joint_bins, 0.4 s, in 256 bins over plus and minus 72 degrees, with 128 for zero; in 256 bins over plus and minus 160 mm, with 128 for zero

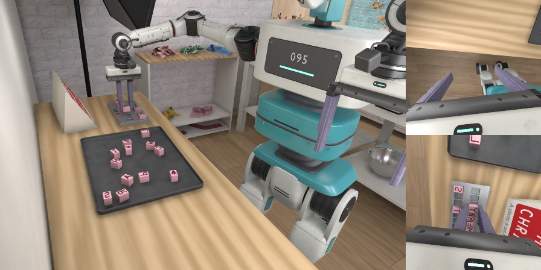R joints 57 98 -70 85 -85 78 -90, 316 -636 60, 0 0 -100, 97 -22 0, 27. L joints 105 63 -71 132 118 -109 77, 290 241 255, 0 0 -100, 4 -100 0, 128. Torso joints 388. Base. Camera 810 375 530, -60 -64 -48, -75 66 6

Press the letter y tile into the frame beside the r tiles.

126 127 126 128 128 124 128 0 128 128 128 128 128 128 128 255 128 128 128 128
